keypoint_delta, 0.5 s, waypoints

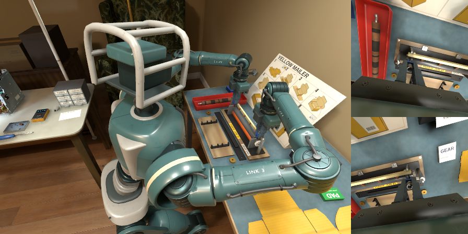R 336 569 541, 0 100 0, 18 0 -98, 13. L 293 570 775, 1 100 0, 18 0 -98, 13. Base. Camera 679, -2 66 75, 100 3 0

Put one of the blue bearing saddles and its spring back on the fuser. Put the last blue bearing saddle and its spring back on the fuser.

R499512500503501497501501505 L500511500498500505500500496
